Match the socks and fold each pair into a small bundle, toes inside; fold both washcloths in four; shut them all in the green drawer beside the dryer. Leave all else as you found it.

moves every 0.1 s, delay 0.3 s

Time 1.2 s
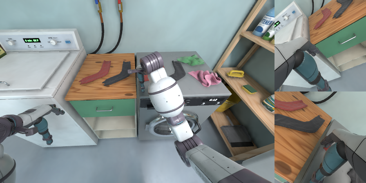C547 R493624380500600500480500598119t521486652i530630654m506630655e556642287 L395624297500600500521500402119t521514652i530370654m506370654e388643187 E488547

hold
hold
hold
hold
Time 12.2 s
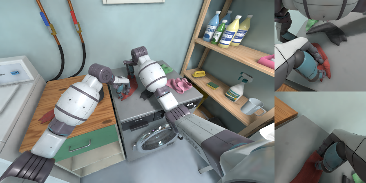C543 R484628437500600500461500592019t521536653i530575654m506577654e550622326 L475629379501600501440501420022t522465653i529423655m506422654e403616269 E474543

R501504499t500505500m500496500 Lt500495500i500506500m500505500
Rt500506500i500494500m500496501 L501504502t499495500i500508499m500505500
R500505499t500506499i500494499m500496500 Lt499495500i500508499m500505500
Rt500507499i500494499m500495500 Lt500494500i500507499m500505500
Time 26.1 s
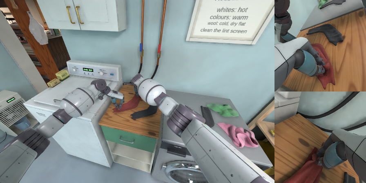C538 R498661448500600500520500598000t521546654i531563655m506562654e546595319 L460662406500600500405500469000t521454654i532437655m506439653e382616303 E509537

L499500500
hold
hold
R501500499t503525490i497484493m500496497 L501500499t503473489i497516493m501503497
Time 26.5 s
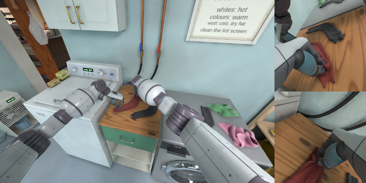C538 R498663448500600500520500598000t521546654i531563655m506562654e545594320 L459664407500600500405500469000t521454654i532437655m506439653e383616303 E509537

Rt501507496i498501498m499509500e504497501 L501501499t502492495i498497500m500490500
R502501500t500486500i499518501m499524501 L501501499t500513499i499480500m500477502
Rt501477500i501526499m500521501e502493503 L500500499t501522500i499475499m500472502
R501501501t501475501i501527499m500515500 L499500499t501527501i498475499m500479501
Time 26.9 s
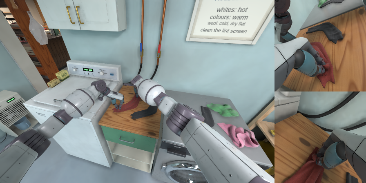C538 R498663448500600500520500598000t521546654i529564655m506562653e545594320 L459664407500600500405500469000t521453654i532436655m506438653e383616303 E509537

Rt500487500i500514499m500511500e501493503 L498500499t500515500i499486499
R500500501t500494500 Lt500505500i499496500
R501499502t500499500e501493503 L499500499t500499500
Rt500501500i500499500e500494503 L499501499
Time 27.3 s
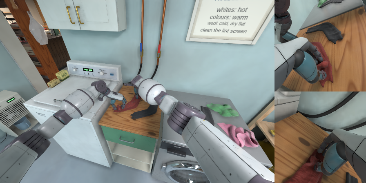C538 R498663448500600500520500598042t521525653i530590654m506585654e546592321 L459664406500600500405500469044t522474654i530410655m506410655e383616303 E509537

R501500502 L499500499
R501500501e500494502 L499499500
R501500501e500494503 L498500499
Re501494503
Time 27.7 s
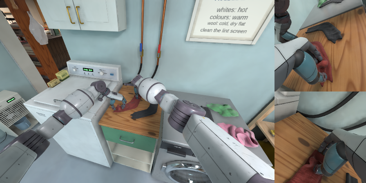C538 R498663449500600500520500598048t521523653i530592654m506592654e546589322 L459664406500600500405500469046t522476653i530409655m506409655e382617302 E509537

R501499502 L499499499
R501496501e502494503 L500496499
R500491500e505492504 L500492499
R500485500e508491504 L500487500
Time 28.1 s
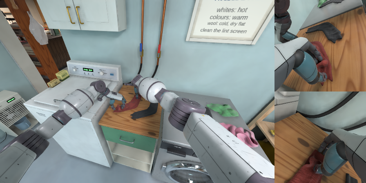C538 R499663449500600500520500598047t522524653i530592654m506592654e546587322 L458664406500600500405500469046t522475653i530409655m506409655e382616302 E509537

R500482500e508492503 L500485500
R500482500e507492503 L500485500
R500483500e507493503 L500485500
R500489500
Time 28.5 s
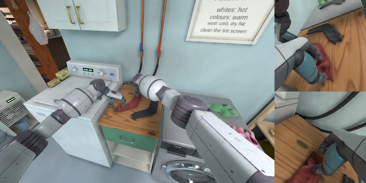C538 R499659450500600500520500598047t522524653i530592654m505592654e548584323 L458660405500600500405500468046t522475653i530409655m506409655e381615302 E509537

L499497500
L500500500
hold
hold
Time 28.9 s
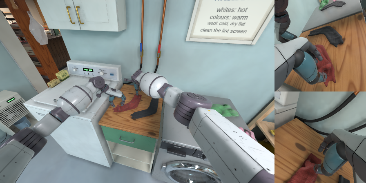C538 R499653450500600500520500598047t522524653i530592654m505592654e551582324 L458656405500600500405500469046t522475653i530409655m506409655e380614303 E509537

hold
R509496497 L501502501
R520491494 L502503502500500499500
R535488491 L503505502501500499500
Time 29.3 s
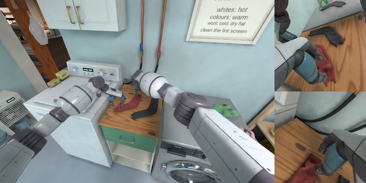C538 R499653450500600500520500598047t522524653i530592654m505592654e551582324 L458655405500600500405500469046t522475653i530409655m506409655e380614303 E509537

R543487487499501501500 L504505501501500499500
R549490485e556498490 L502506500501500499500
R549492484e554498488 L501505500500500498500
R549496484499501500500e551499486 L499506500
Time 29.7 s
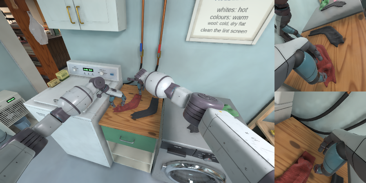C538 R508650447501600501520499598047t522524653i530592654m506592654e561582323 L459657406501600500405501469046t522475653i530409655m506409655e381614303 E509537

R549497483e548500484 L500506500500500499500
R550498483499501500500e546500482 L500507500501500499500
R550496483500501500500e545499481 L500505501
R550498482e543499479 L500506500501500499500
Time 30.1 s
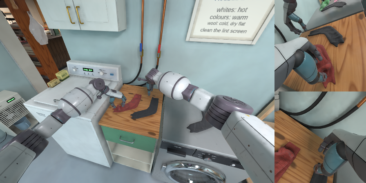C538 R527647440500600500522500598047t522524653i530591654m505592654e583582318 L459659406503600500405503469046t522475653i530409655m506409655e381615302 E509537

R549500482499501500500e540500479 L500507499500500499500
R541499486e532499482 L500505500500500499500
R530501489499501501500e522499486 L499504500500500499500
R515501494e512499492
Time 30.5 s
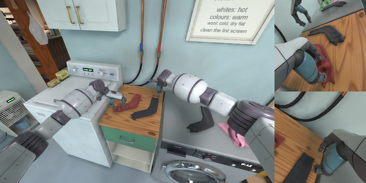C538 R547646433500600501523499597047t522524653i530591654m505592654e601582311 L459662406505600502405505469046t522475653i530409655m506409655e381617301 E509537

hold
hold
R500501500 L500501500
hold
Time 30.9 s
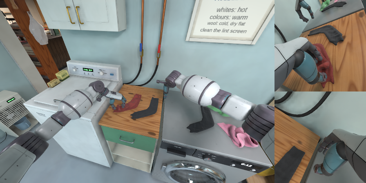C538 R558645430499600500524500597047t521524653i530591654m505592654e611581305 L459662406506600502405506469046t522475653i530409655m506409655e381617301 E509537

hold
hold
hold
hold
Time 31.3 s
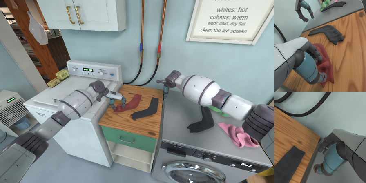C538 R558646430500600500524500597047t521524653i530591654m505592654e612581304 L459663406506600502405506469046t522475653i530409655m506409655e381617301 E509537

L500503500
L500505500
L500507500
L500506500
L500504500
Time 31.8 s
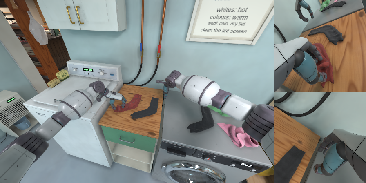C538 R558646430500600500524500597047t521524653i530591654m505592654e612581305 L459663406506600502405506469046t522475653i530409655m506409655e381618301 E509537

hold
hold
Lt499500500
hold
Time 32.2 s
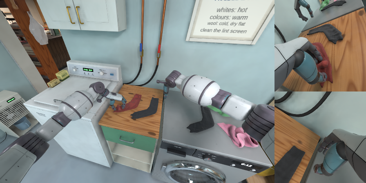C538 R558646430500600500524500597047t521524653i530591654m505592654e612581305 L459665406506600502405506469046t522475653i530409655m506409655e382618301 E509537

Lt500497500i500504500m500504500
L500503500t500495500i500506500m500505500
Lm500505500
L502503501500500499500t500495500i500506500m500505500
L503503501501500498500t500496500i500506500m500505500
L504503501t500496500i500506500m500505500
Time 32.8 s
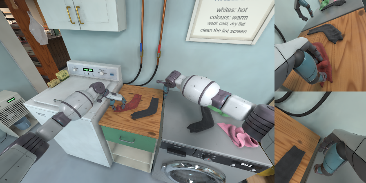C538 R558646430500600500524500597047t521524653i530591654m505592654e612581305 L459665406505600502405506468041t522474653i530412655m506412655e382618301 E509537

L503503501t500495500i500506500m500505500
L503503501500500498500t500495500i500506500m500505500
L503503501t500495500i500506500m500505500
L503503501500500498500t500495500i500507500m500505500
